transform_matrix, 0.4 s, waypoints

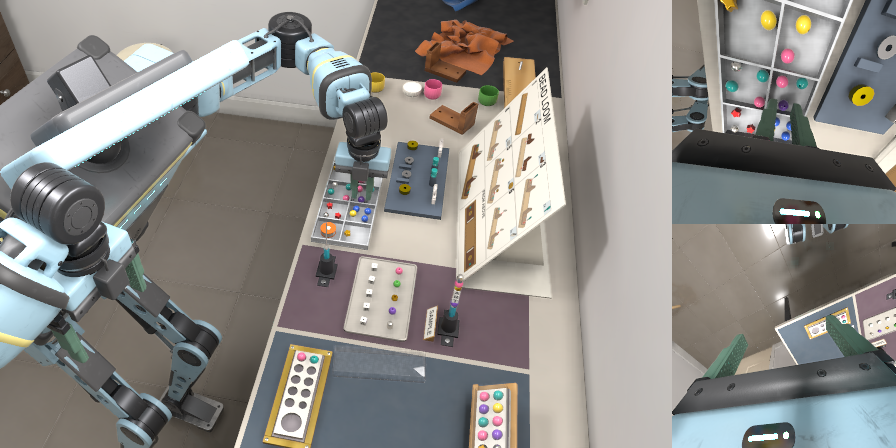R 326 -236 337, 0 0 -100, 0 100 0, 110. L 422 401 33, 0 1 -100, 97 24 0, 20. Base. Camera 790 -550 1031, -28 62 -73, 91 42 0
right matrix: -1.000 0.000 0.000 0.326 0.000 1.000 0.000 -0.236 0.000 0.000 -1.000 0.337; gripper: 0.110
left matrix: -0.237 0.972 0.003 0.422 0.972 0.237 0.007 0.401 0.006 0.004 -1.000 0.033; gripper: 0.020
base: 0.000 0.000 0.000

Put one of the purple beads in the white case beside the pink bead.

left matrix: -0.238 0.971 0.003 0.422 0.971 0.237 0.006 0.401 0.005 0.005 -1.000 0.023
